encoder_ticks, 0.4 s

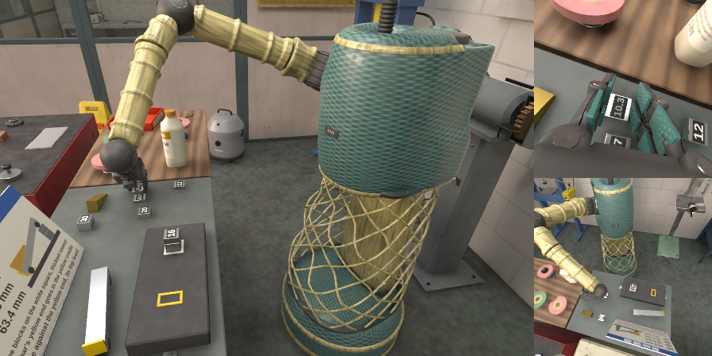R joints 115 22 38 93 102 90 161, 755 -268 33, -17 -65 -74, -97 26 0, 33. Torso joints 586. Camera 835 693 598, -43 -73 -53, -87 50 2
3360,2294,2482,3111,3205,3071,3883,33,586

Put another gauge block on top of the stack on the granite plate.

3406,2296,2498,3119,3234,3107,3867,0,586
